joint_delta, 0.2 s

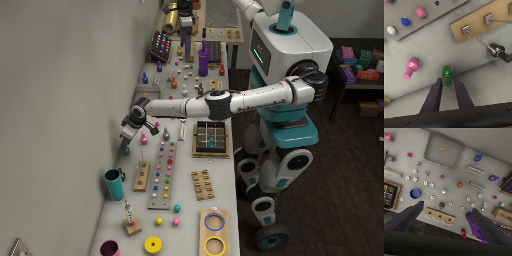R joints 124 71 -108 115 -74 98 -137, 379 -340 262, 0 0 -100, 0 -100 0, 128. L joints 86 5 -113 41 -77 47 6, 701 50 55, 36 -21 -91, 50 87 0, 30. Torso joints 386. Base. Camera 578 1018 1029, -12 -72 -69, -99 17 0

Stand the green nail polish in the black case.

L500500500500500500500470
